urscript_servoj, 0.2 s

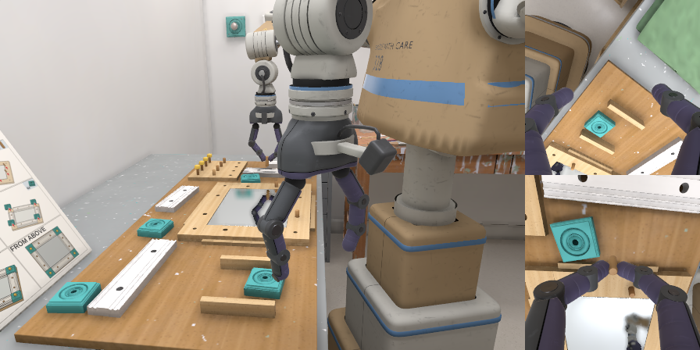R joints 101 55 -115 127 -74 -5 -3, 297 -333 98, 0 -1 -100, -96 29 0, 5, tips 0 -11 145, 0 11 146. L joints 118 51 -120 114 -75 12 -6, 356 348 170, 0 0 -100, 91 41 0, 80, tips 0 48 146, 0 -48 146. Torso joints 527. Base. Camera 465 691 374, -14 -94 -30, -99 16 -3
servoj([1.7698, 0.9531, -2.0036, 2.2090, -1.2855, -0.0866, -0.0553]) # right
rq_move(245) # right
set_thumb([0.000, -0.011, 0.145]) # right
set_index([0.000, 0.011, 0.146]) # right
servoj([2.0541, 0.8819, -2.0972, 1.9847, -1.3078, 0.2038, -0.1000]) # left
rq_move(94) # left
set_thumb([0.000, 0.048, 0.146]) # left
set_index([0.000, -0.048, 0.146]) # left
set_torso([0.527])
set_base([0.000, 0.000, 0.0000])

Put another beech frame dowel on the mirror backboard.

servoj([1.7546, 0.7974, -1.9877, 2.2965, -1.2697, -0.1039, 0.1813]) # right
rq_move(255) # right
set_thumb([0.000, -0.001, 0.141]) # right
set_index([0.000, -0.004, 0.139]) # right
servoj([2.0562, 0.8830, -2.0966, 1.9853, -1.3091, 0.2057, -0.1005]) # left
rq_move(93) # left
set_thumb([0.000, 0.049, 0.146]) # left
